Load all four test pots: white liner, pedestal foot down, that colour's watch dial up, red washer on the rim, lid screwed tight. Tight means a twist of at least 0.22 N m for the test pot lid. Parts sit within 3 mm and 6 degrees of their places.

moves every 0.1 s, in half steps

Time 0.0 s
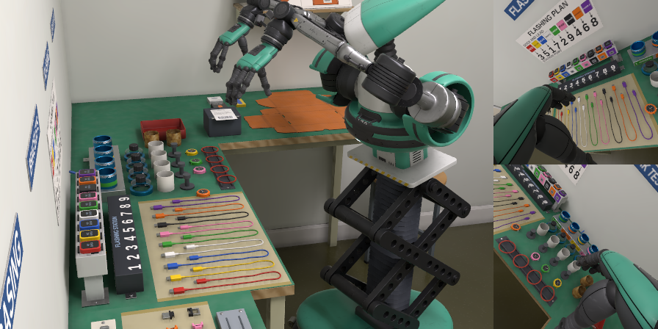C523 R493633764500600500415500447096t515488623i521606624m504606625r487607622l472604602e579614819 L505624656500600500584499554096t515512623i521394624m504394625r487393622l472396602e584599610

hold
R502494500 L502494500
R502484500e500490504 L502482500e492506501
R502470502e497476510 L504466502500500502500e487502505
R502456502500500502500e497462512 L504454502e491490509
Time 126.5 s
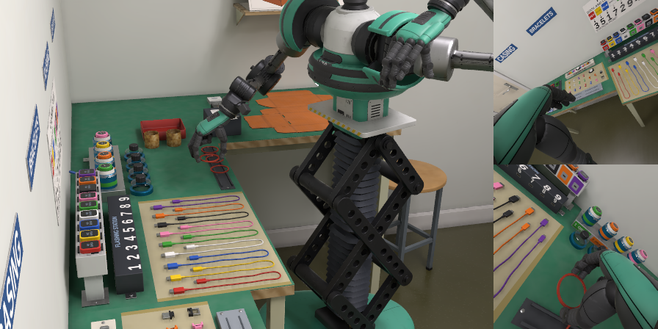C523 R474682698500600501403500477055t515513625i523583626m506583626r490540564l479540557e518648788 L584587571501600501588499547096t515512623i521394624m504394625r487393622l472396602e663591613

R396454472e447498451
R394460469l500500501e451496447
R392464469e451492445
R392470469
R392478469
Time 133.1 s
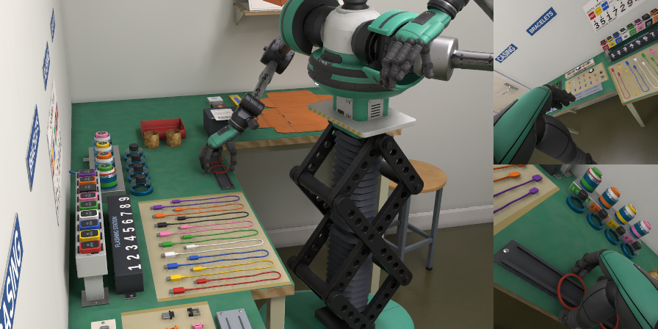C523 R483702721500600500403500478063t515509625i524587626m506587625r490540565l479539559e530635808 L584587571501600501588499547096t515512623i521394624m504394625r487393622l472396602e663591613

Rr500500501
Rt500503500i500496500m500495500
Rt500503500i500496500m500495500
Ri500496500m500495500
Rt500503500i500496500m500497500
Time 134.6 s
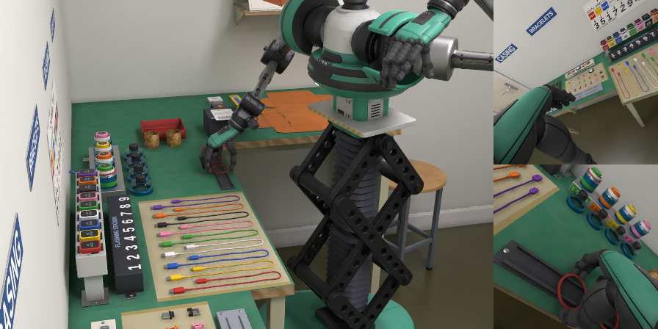C523 R483702721500600500403500478057t515511625i524583625m506583625r490540566l479539559e530635808 L584587571501600501588499547096t515512623i521394624m504394625r487393622l472396602e663591613

R500490500
R500468500
R488444499l500500501e475474510
R467426493
R441422484
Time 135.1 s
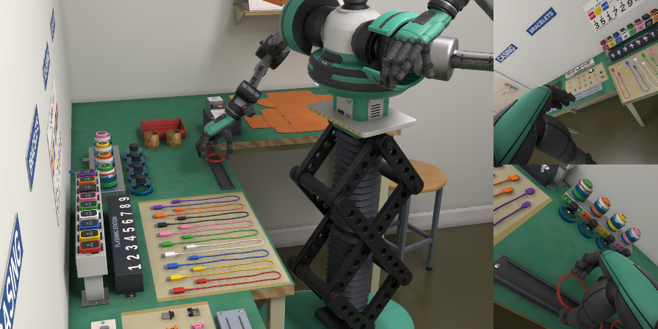C523 R479690720500600500403500478057t515511625i524583625m506583625r491540566l479539560e526631809 L584587571501600501588499547096t515512623i521394624m504394625r487393622l472396602e663591613

R422430478
R408442477i500499500
R400450474498500500500
R396456474
R396462474
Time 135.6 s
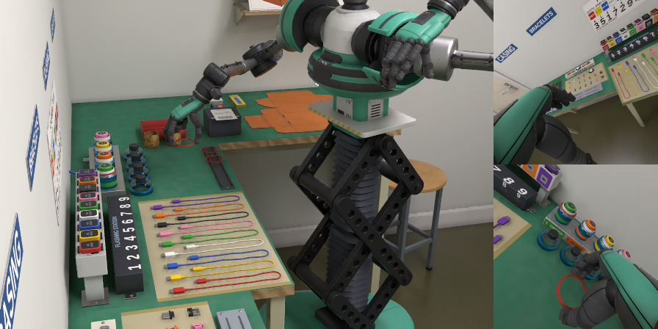C523 R454676714500600500403500477056t515511625i524582625m506583625r491540566l479539560e515636799 L584587571501600501588499547096t515512623i521394624m504394625r487393622l472396602e663591613

R396468474
R394474473
R392478473
R392482473
R392488471
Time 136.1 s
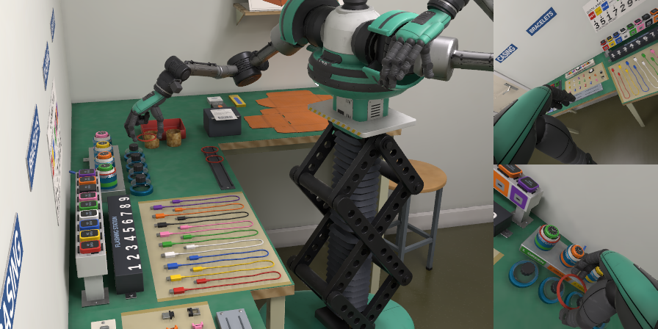C523 R427670707501600500403501477056t515511625i524582625m506583625r491540566l479539560e502639782 L584587571501600501588499547096t515512623i521394624m504394625r487393622l472396602e663591613

R390496473t500500499
R390506473500500502500
R392518475
R412534477
R439548486
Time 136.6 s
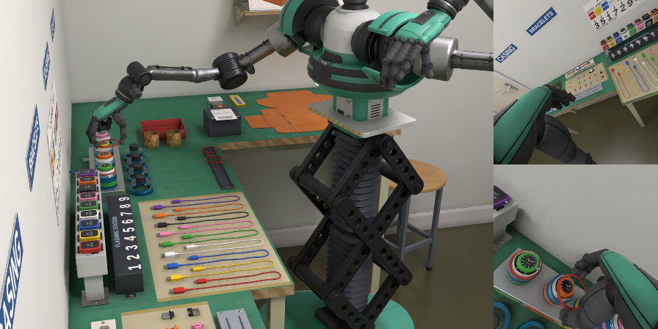C523 R401674700501600500403501477057t515511624i524582625m506583625r491540566l479539560e490635761 L584587571501600501588499547096t515512623i521394624m504394625r487393622l472396602e663591613

R469544493
R488524501
hold
hold
hold
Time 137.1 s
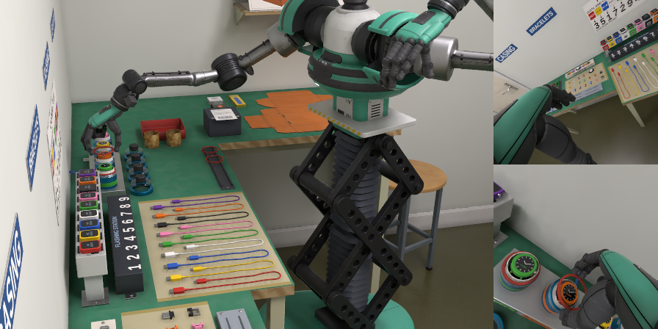C523 R398678700500600500403500477057t515511624i524582625m506583625r491540566l479539560e490635757 L584587571501600501588499547096t515512623i521394624m504394625r487393622l472396602e663591613

R500502500
R500508500
R500516500
R502520500
R502518498
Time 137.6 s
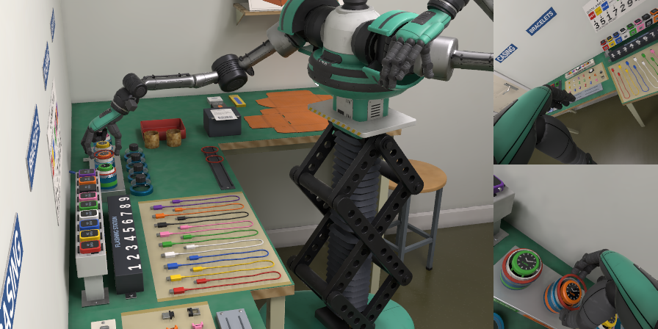C523 R398682700500600500403500477057t515511624i524582625m506583625r491540566l479539560e490636757 L584587571501600501588499547096t515512623i521394624m504394625r487393622l472396602e663591613

R500518500
R500518500
R500514500
R500506500
hold
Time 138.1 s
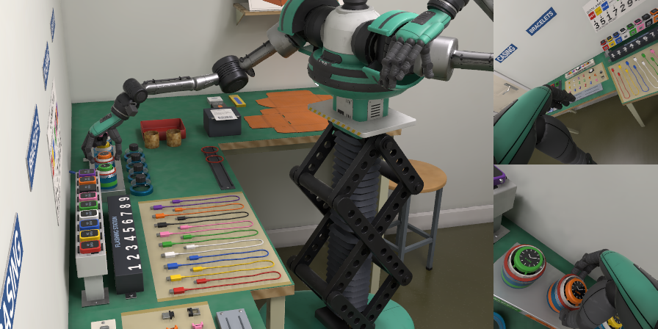C523 R398685700500600500403500477057t515511624i524582625m506583625r491540566l479539560e491637756 L584587571501600501588499547096t515512623i521394624m504394625r487393622l472396602e663591613

hold
Rt500500501
hold
Rt500495501i500506501m501505501
Rt500493500i500510500m501508500
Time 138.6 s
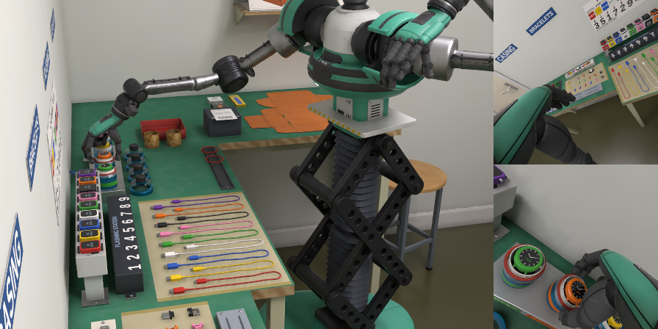C523 R398685700500600500403500477059t515510625i524583625m506584625r491540566l479539560e491637756 L584587571501600501588499547096t515512623i521394624m504394625r487393622l472396602e663591613

Ri500508500
Ri500503500m500503500
R500488500i500499500e495492506
R500468500e491488509
R510444505
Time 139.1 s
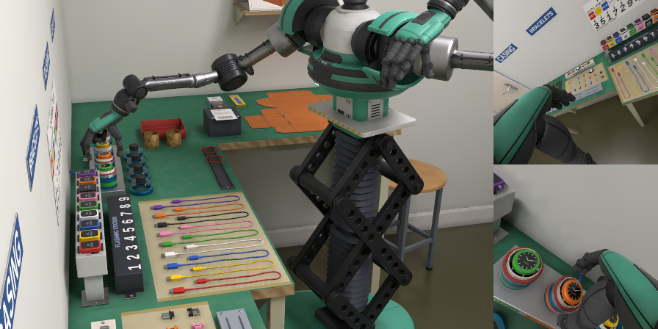C523 R398682700500600500403500478071t515504624i524590625m507590626r491540566l479539560e490635757 L584587571501600501588499547096t515512623i521394624m504394625r487393622l472396602e663591613

R527426513
R551432529
R578456542
R595486552
R601506554
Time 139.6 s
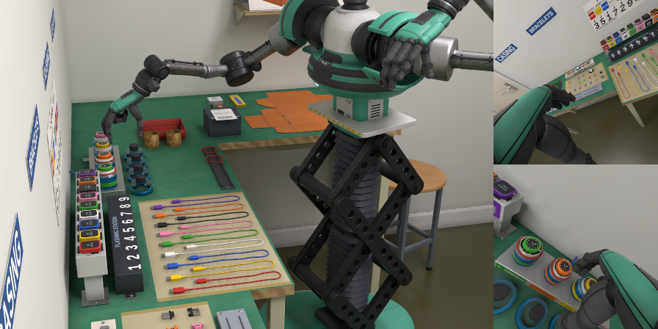C523 R416669709499600500403499477071t515504624i524590625m507590626r491540566l479539560e495637774 L584587571501600501588499547096t515512623i521394624m504394625r487393622l472396602e663591613

R601520554
R599530552e557488594
R597534552
R597538554
R597542554
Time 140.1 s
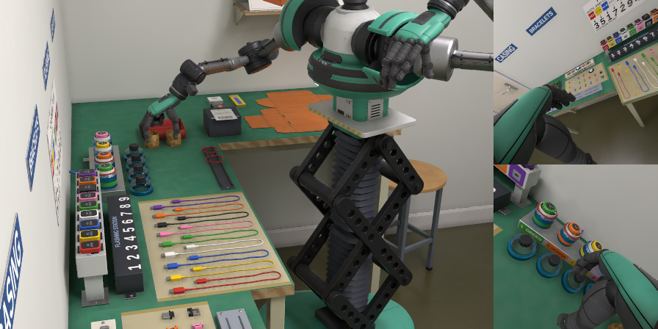C523 R441677723499600500403499477071t515504624i524590625m507590626r491540566l479539560e511633798 L584587571501600501588499547096t515512623i521394624m504394625r487393622l472396602e663591613

R597544552
R594544549
R592544547
R590546547
R592550547
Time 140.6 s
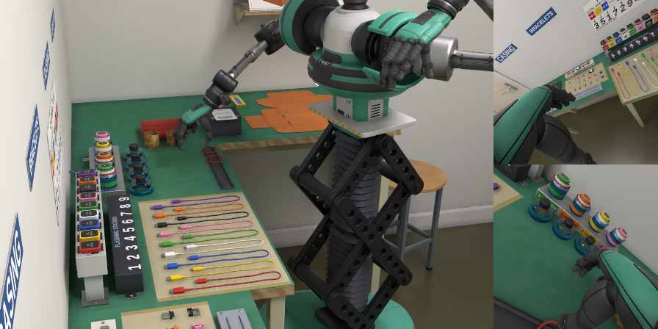C523 R463687734499600499403499477071t515504624i524590625m507590626r491540566l479539560e525620814 L584587571501600501588499547096t515512623i521394624m504394625r487393622l472396602e663591613

R586548547
R574542540
R551530529
R525514514
R506504505
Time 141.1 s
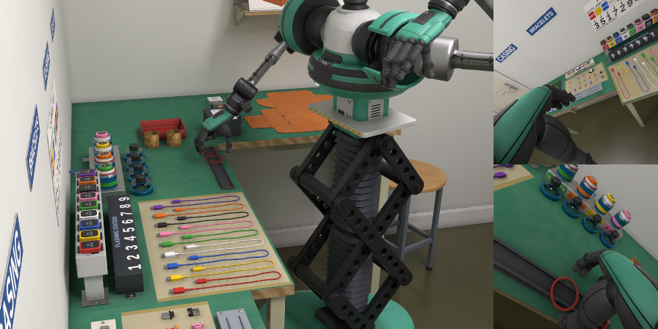C523 R478696742499600499403499477071t515504624i524590625m507590626r491540566l479539560e542620819 L584587571501600501588499547096t515512623i521394624m504394625r487393622l472396602e663591613

hold
hold
Re506506499
Re531530489
R500500498e552550481
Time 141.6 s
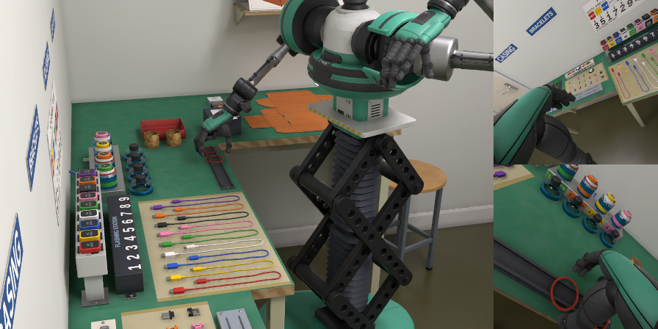C523 R478696742500600500403500477071t515504624i524590625m507590626r491540566l479539560e545622818 L584587571501600501588499547096t515512623i521394624m504394625r487393622l472396602e663591613

Re565560472
Re568560464
R502500500e566558458
R502500500e563556452
R500500498e560554446
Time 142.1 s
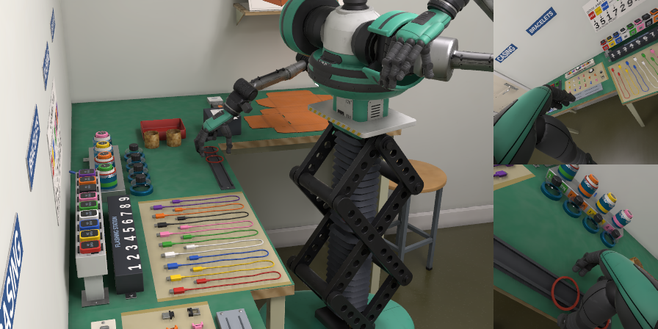C523 R478696742500600500403500477071t515504624i524590625m507590626r491540566l479539560e561637809 L584587571501600501588499547096t515512623i521394624m504394625r487393622l472396602e663591613

Re556552439
Re555548435
Re551546431
R500500498e543538434
Re524522458
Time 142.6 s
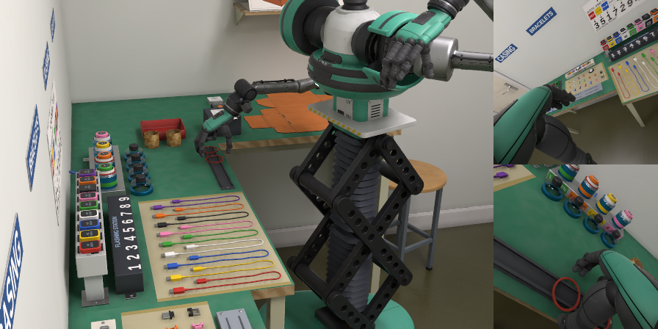C523 R478696742500600500403500477071t515504624i524590625m507590626r491540566l479539560e574649792 L584587571501600501588499547096t515512623i521394624m504394625r487393622l472396602e663591613

hold
R500500502
hold
hold
R500520502
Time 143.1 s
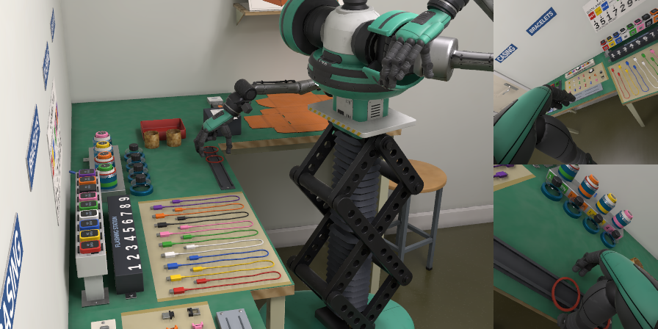C523 R478696742500600500403500477071t515504624i524590625m507590626r491540566l479539560e575650790 L584587571501600501588499547096t515512623i521394624m504394625r487393622l472396602e663591613

R500538502500498498500
R500532502
hold
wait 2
R500500500t500505500i500495500m500495500
R500502500
